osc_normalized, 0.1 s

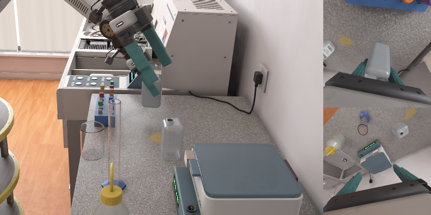R 749 -403 346, 54 -20 -82, 34 94 0, 110. L 783 42 107, 57 -6 -82, 12 99 0, 59. Camera 667 -1290 672, 10 90 -43, 100 -8 6

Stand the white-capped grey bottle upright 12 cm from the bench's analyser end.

[0.000, 0.000, 0.000, 0.000, 0.000, 0.000, -0.99, 0.077, 0.105, -0.035, 0.001, 0.004, 0.023, 0.02]
